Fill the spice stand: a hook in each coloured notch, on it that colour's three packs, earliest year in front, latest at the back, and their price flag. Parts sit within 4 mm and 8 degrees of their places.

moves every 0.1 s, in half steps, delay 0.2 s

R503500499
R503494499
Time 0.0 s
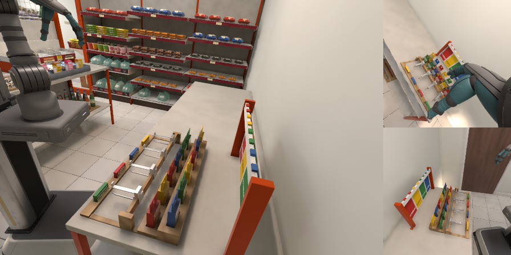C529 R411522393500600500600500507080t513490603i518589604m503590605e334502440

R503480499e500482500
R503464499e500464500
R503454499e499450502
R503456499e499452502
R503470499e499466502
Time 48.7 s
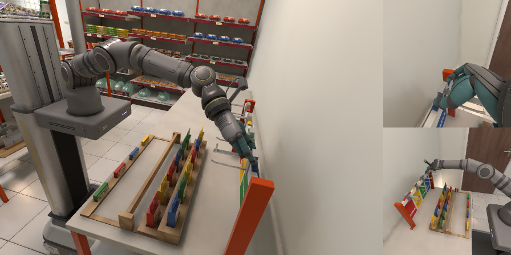C529 R541562332573566481477498403030t513509604i513566605m505536561e441531402

R474464505500500485500t500501500
R443458517501500483500t500503500
R409468532502500486500t500503500
R382486549
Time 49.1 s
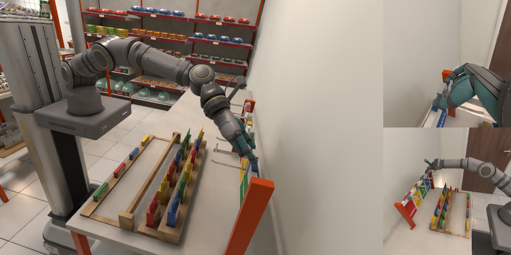C529 R539559332575563481477498403030t513509605i513566605m505536562e437523403

R369508560502500501500
R373532577503500508500
R387548590505500515500
R407562598505500519500
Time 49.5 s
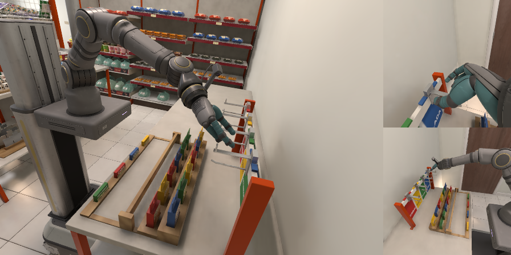C529 R523556340578559481477499403027t513511605i513566605m505536562e424505412

R427566598506500522500
R448560584505500519500
R464548565504500517500
R479532539
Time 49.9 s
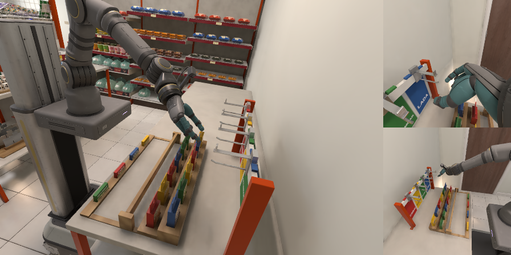C529 R508565355573566483477500403027t513511605i513566605m505536562e417499420

hold
hold
hold
hold
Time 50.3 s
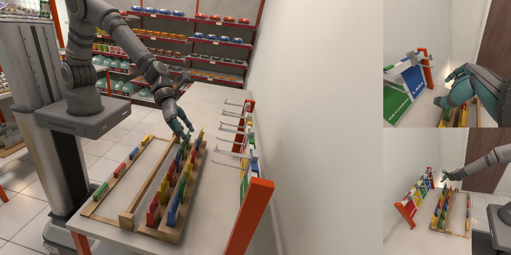C529 R505570361569571484477500403027t513511605i513566605m505536562e416498422

Ri500501500
Rt500498500i500504501m500500504
Rt499491501i501510502m499502518
Rt500484500i503517500m498520536
Rt500481498i504517498m498547538
R500500500i504512498m499546525
